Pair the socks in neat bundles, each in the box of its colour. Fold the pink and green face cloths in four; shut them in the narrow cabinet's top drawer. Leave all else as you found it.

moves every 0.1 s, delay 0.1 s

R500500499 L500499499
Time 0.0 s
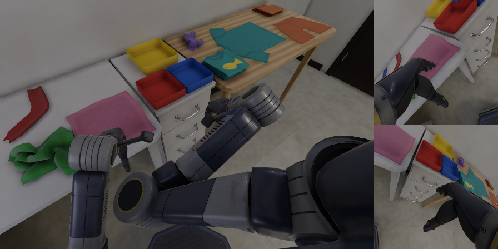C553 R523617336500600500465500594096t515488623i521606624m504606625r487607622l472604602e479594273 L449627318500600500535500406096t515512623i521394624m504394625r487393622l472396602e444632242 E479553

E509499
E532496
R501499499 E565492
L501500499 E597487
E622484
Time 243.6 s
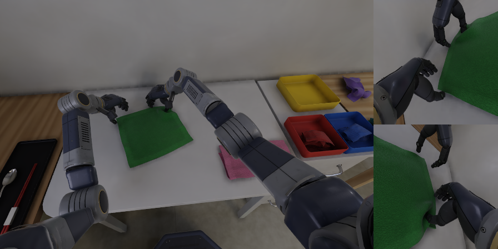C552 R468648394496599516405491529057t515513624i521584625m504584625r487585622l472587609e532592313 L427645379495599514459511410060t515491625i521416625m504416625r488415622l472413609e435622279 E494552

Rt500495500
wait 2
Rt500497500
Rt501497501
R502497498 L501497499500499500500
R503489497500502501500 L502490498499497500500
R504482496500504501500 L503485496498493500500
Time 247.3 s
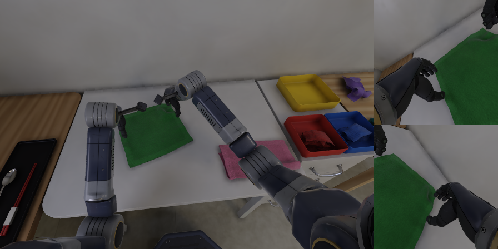C552 R486636379499600503450497586060t515510624i521584625m504584625r487585622l472587609e550612301 L438636354499600502538503408060t515491625i521416625m504416625r488415622l472413609e446630265 E494552

R501516498 L500516499
R501517498500501500500 L500518499500499500500
R501517498 L500517499
R500515499 L500515499
R500512499 L500512499
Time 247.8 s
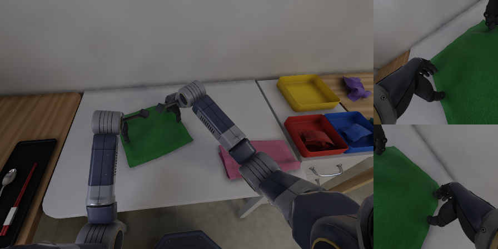C552 R486644378499600502451497587060t515510624i521584625m504584625r487585622l472587609e550615298 L438645354499600502539502408060t515491625i521416625m504416625r488415622l472413609e446631260 E494552

R500509499 L500509499
R501506499 L500506499
R501503499 L500504499
Lt500499500
Rt500499501
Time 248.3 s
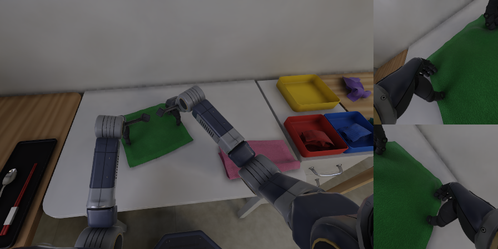C552 R486649379499600503451497587060t515510624i521584625m504585625r487585622l472587609e550616298 L438649355499600502539503408060t515491624i521416625m504416625r488415622l472413609e446632259 E494552

Lm500499501
Rt500505500i500496500m500496500r500496500l500496500 Lt500495500i500505501m500504501r500504500l500504500
Rt500504500i500495500m500495500r500495500l500495500 Lm500505500r500505500l500505500
Rt500504500i500495500m500495500r500495500 Li500505500m500505500r500505500
Rt500505500i500495500m500495500r500495500l500496500 Lt500495500i500505500m500505500r500505500l500504500
Ri500495500m500495500r500495500l500496500 Li500506500m500505500r500505500l500504500
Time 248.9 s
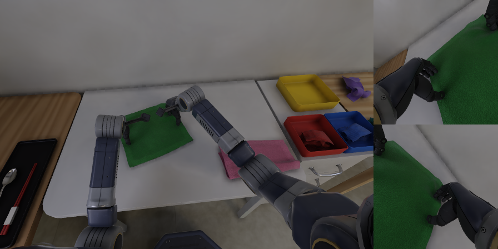C552 R486649379499600502451497587054t515511624i521580625m504580625r487581622l472582609e550616298 L438649355499600502539502408055t515490624i521420626m504420625r488420622l472418609e446632259 E494552

Ri500495500m500495500r500495500l500496500 Lt500495500i500505500m500505500r500505500l500504500
Rt500505500i500495500m500495500r500495500l500496500 Lt500495500i500506500m500505500r500505500l500504500
Rt500505500i500495500m500495500r500495500l500496500 Lt501495500i500507500m500505500r500505500l500505500
Rt500505500i500495500m500495500r500495500l500496500 Lt501494500i500506500m500505500r500505500l500505500
Rt500505500i500494500m500495500r500495500l500495500 Li500507499m500505500r500505500l500505500
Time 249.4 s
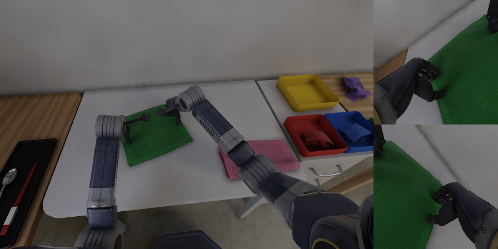C552 R486649379499600502451497587044t515514624i521573626m504573625r487573622l472576609e550616298 L438649355499600502539503408045t514487624i521428626m504427625r488428622l472425609e446632259 E494552

Rt500506500i500494500m500495500r500495500l500495500 Lt500494500i500507499m500505500r500505500l500505500
Rt500506500i500494500m500495500r500495500l500495500 Lt500494500i500506500m500505500r500505500l500505500
Rt500506500i500494500m500495500r500495500l500495500 Lt500494500i500504500m500505500r500505500l501505500
Rt500506500i500494500m500496500r500495500l500495500 Lt501494500i500505500m500505500r500505500l501506500
Rt501506500i500494500m500496500r500495500l500494500 Lt501494500i500506500m500505500r500506500l500506500
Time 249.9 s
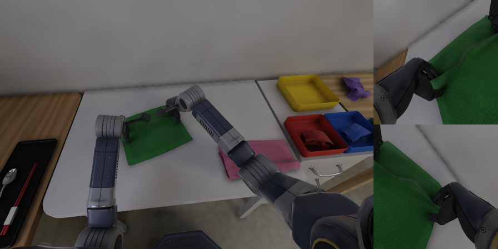C552 R486648379499600502451497587031t514519625i521564626m504565625r487565622l472568609e550616298 L438649355499600502539503408031t514482624i521436626m504435625r488436622l472433609e446632259 E494552

Rt501507500i500494500m500496501r500495500l500494500 Lt501493500m500505500r500506500l500505500
Rt501507500i500494500m500496501r500494500l501494500 Lt500493500i500506500m500505500r500506500l500506500
Rt500507500i500493500m500495500r500494500l501494500 Lt500493500i500506500m500505500r500506500l500506500
Rt500507499i500493499m500494499r500494500l500494500 Lt500493500i500506500m500505500r500506500l500506500
Rt500508500i500493499m500494500r500494500l500494500 Lt500493500i500507499m500505500r500506500l500506500
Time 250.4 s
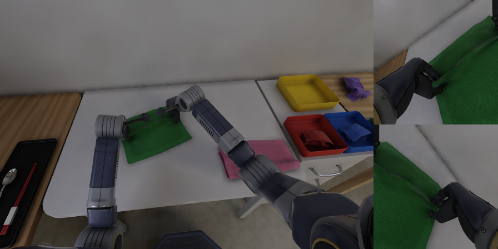C552 R486648379499600503451497587016t515526625i521555626m504558626r487556622l473559609e550616298 L438648355499600502539503408017t515475625i521444626m504443625r488445622l472442609e446632259 E494552

Rt500507500i500494499m500495500r500494500l500494500 Lt501492500i500507499m500505500r500506500l500506500
Rt500507500m500495500r500494500l500494500 Lt501497499i500507498m500505500l500505500
Rt500503499m500494499 Lm500506499
Ri500498499m500494499 Lt501487497m500503498
Rt502519495i499492497m500496498 Lt502473492i498511495m501505496
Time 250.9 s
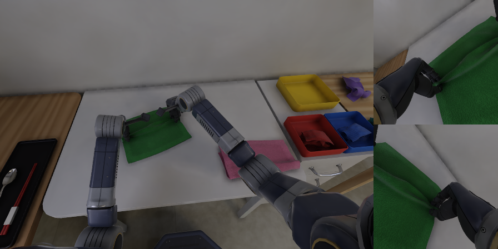C552 R486648379498600503451497587006t515529626i521550626m504551626r487548622l472550610e550616298 L438648355499600503539503408010t515474625i522450625m504448626r488452622l472450610e446632259 E494552

Rt503532489i498485494m501494496 Lt504461485i498517492m501508495
Rt505541482i498480490m501492494 Lt505461483i498518491m501510495
Rm501490494
Rt504539482i496479490m500488494 Li499519491
Rm500488494 Lt504464483i498520490m500510496
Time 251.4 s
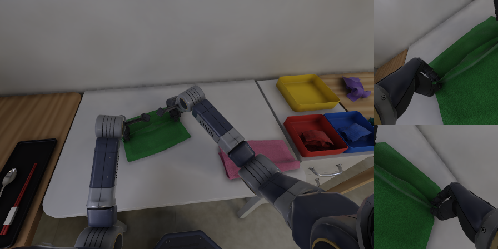C552 R486648379499600503451497587003t515533625i521551626m505552626r487547622l472549610e550616298 L438649355499600503539503408003t515467624i521450625m505448624r488453622l472451610e446632259 E494552

hold
Rt505539481 Lt504463483
Ri497478489 Li497521490m501510496
R501503499 L500502499
R501497499 L500497499
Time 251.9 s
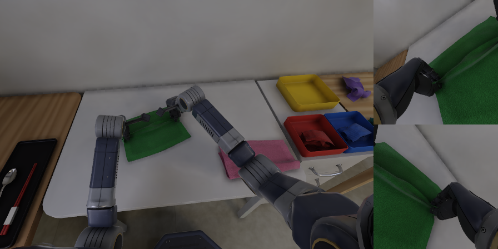C552 R486648379498600503451497587002t515533625i522550626m502551626r487547622l472549610e550616298 L438648355499600503539503408003t515467624i521450625m504449625r488453622l472451610e446632259 E494552

R501489499m502488494 L500490498t504462482m501511495
R501478500 L499479498
R501470499 L500470499i497521489
R501467499499500500500t505539481e501487513 L500467499
R501468499 L500468499499500499500
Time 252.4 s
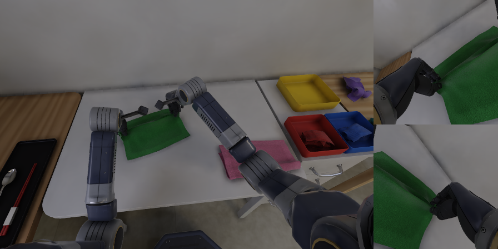C552 R486638378499600502451497587001t515534625i522550626m501550626r487547622l472549610e550614299 L438638354499600502539503408002t515467624i521450626m503450625r488453622l472451610e446631262 E494552

R500469500499500499500 L500469499
R499470499m504488494 L500469499499500500500
R500472499 L500472499499500500500
R501476499 L500476499
R501482499499500500500 L500482499
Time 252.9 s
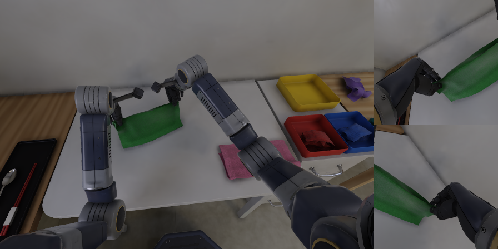C552 R486622378500600501451499587001t515534625i522550626m502550626r487547622l472549610e549608306 L438622354500600501539501408002t516466624i521450626m503450625r488453622l472451610e446626273 E494552

R500488499 L500488499
R500494499 L500494500
L500498499
hold
hold
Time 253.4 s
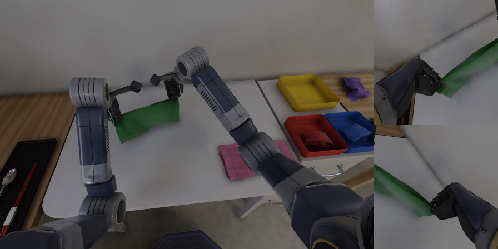C552 R486618378500600500451500587001t515534625i522550626m503550626r487547622l472549610e548605308 L438618354500600500539500408002t516466624i521450626m503450625r488453622l472451610e446624277 E494552

hold
hold
R501500500
hold
hold
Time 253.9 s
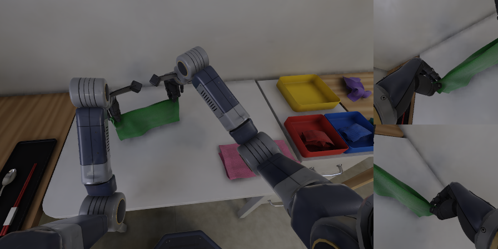C552 R486618378500600500451500587001t516534625i522550626m503550626r487547622l472549610e548605308 L438618354500600501539501408002t516466624i521450626m503450625r488453622l472451610e446624277 E494552

L499499499
hold
hold
hold
hold
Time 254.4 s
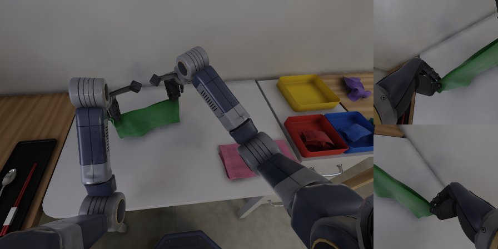C552 R486618378500600500451500587001t516534625i522550626m503550626r487547622l472549610e548605308 L438618354500600500539500408002t516466624i521450626m503450625r488453622l472451610e446624277 E494552

hold
hold
hold
hold
hold
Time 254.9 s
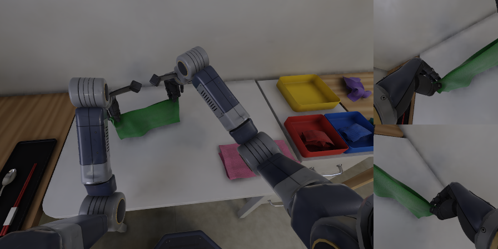C552 R486618378500600500451500587001t516534625i522550626m503550626r487547622l472549610e548605308 L438618354500600500539501408002t516466624i521450626m503450625r488453622l472451610e446624277 E494552

hold
hold
hold
hold
hold
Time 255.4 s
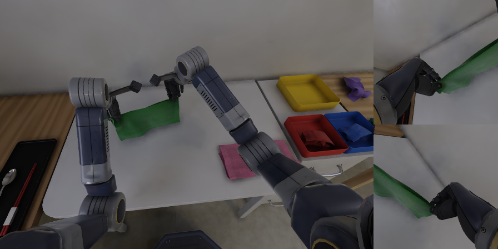C552 R486618378500600500451500587001t516534625i522550626m503550626r487547622l472549610e548605308 L438618354500600500539501408002t516466624i521450626m503450625r488453622l472451610e446624277 E494552

hold
hold
hold
hold
hold
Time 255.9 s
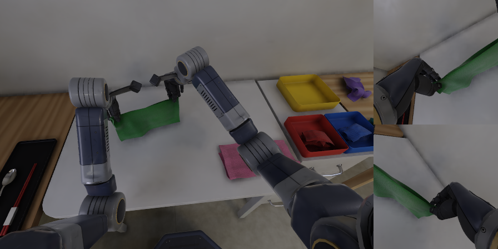C552 R486618378500600500451500587001t516534625i522550626m503550626r487547622l472549610e548605308 L438618354500600500539501408002t516466624i521450626m503450625r488453622l472451610e446624277 E494552

hold
hold
R504501493501500500500 L504501493
R507503486502500501500 L507504486502500501500
R510508480504500502500 L510508480504500502500
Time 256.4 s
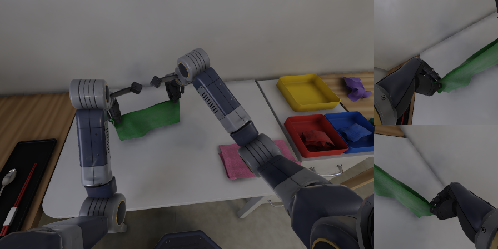C552 R487619376499600501451499587001t516534625i522550626m503550626r487547622l472549610e549606307 L439619352500600501539501408002t516466624i521450626m503450625r488453622l472451610e446624276 E494552

R512513476506500503500 L512513476506500503500
R513517476507500504500 L512517475507500503500
R512520477507500504500 L511519476507500503500
R511521477507500504500 L511521477508500503500
R511521477507500504500 L511521478508500503500
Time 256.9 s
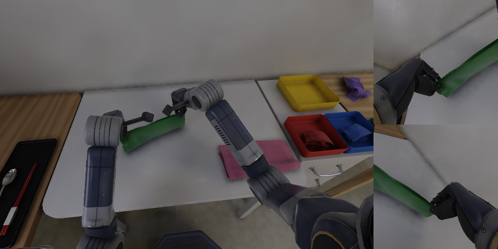C552 R493628365493599513452485586001t516534625i522551626m502551626r487547622l472549610e556621291 L444627341494599513539514409001t516466624i521449626m503450625r488453622l472451610e447632256 E494552

R511521477508500504500 L511521477508500504500
R512520478508500504500 L511521477509500504500
R512520477508499505500 L511520477509500503500
R511520477508499505500 L511520477508500504500
R511520476508500505500 L511520476508500504500
